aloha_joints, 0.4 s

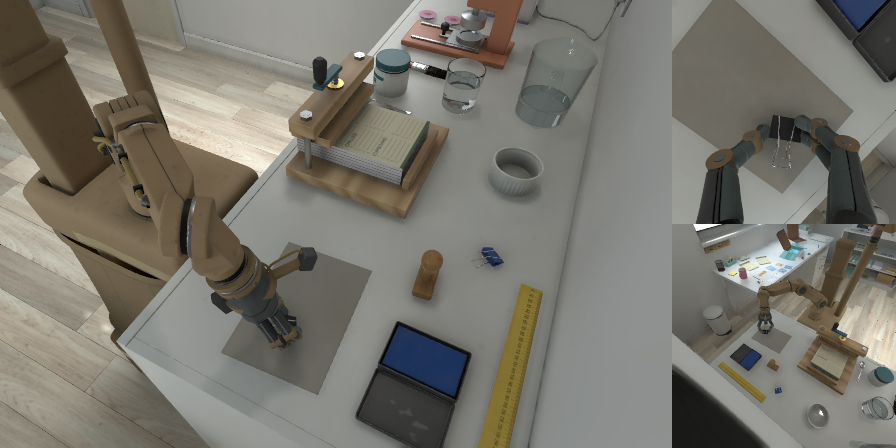R joints 31 42 51 -10 92 -18, 460 -160 895, 29 17 -94, 72 -69 10, 25, tips 0 -20 122, 10 17 122, -10 20 123. Torso joints 302. Camera 640 -379 1440, -28 57 -77, 90 45 1
[0.541, 0.739, 0.891, -0.167, 1.614, -0.322, 0.23, 0.000, -0.020, 0.122, 0.010, 0.017, 0.122, -0.010, 0.020, 0.123, 0.302]

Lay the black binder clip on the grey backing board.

[0.532, 0.755, 0.944, -0.119, 1.509, -0.275, 0.09, 0.000, -0.018, 0.121, 0.010, 0.016, 0.122, -0.010, 0.017, 0.122, 0.302]
